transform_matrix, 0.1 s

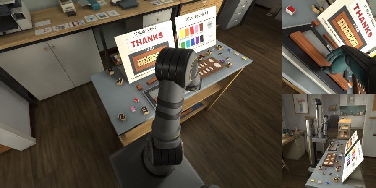R 331 -289 37, 3 -8 -100, 100 0 3, 21, tips 13 22 105, 18 56 105, 3 57 105. Base. Camera 3 120 666, 52 -30 -80, -50 -86 0
matrix: 0.004 0.999 0.034 0.331 0.997 -0.001 -0.079 -0.289 -0.079 0.034 -0.996 0.037; gripper: 0.021; thumb: 0.013 0.022 0.105; index: 0.018 0.056 0.105; middle: 0.003 0.057 0.105
base: 0.000 0.000 0.000

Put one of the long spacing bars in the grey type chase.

matrix: -0.005 0.999 0.034 0.328 0.998 0.007 -0.055 -0.290 -0.055 0.033 -0.998 0.033; gripper: 0.007; thumb: 0.014 0.028 0.103; index: 0.018 0.051 0.104; middle: 0.004 0.056 0.105
